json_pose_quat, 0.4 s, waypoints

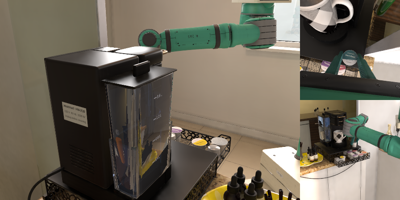R 739 443 117, 27 33 -90, 77 -64 0, 48. Camera 843 1226 490, -19 -92 -35, -98 20 -1
{"arm": {"position": [0.739, 0.443, 0.117], "rotation": [0.094, -0.883, -0.416, -0.197], "gripper": 0.048}}

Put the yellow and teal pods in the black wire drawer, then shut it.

{"arm": {"position": [0.731, 0.445, 0.134], "rotation": [0.101, -0.868, -0.445, -0.194], "gripper": 0.043}}
